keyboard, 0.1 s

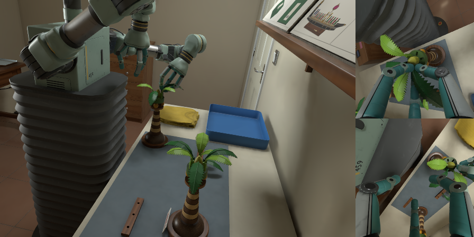R -148 264 962, -13 99 7, 99 13 -7, 70, tips 0 -43 147, 37 21 147, -37 21 146. L -25 367 1060, -51 82 -26, -1 29 96, 2, tips 0 10 145, 8 -5 145, -8 -4 145. Base. Camera 648, 4 43 90, 100 -10 0

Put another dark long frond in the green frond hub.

L> d1 f2 w1 k1 e1 x2
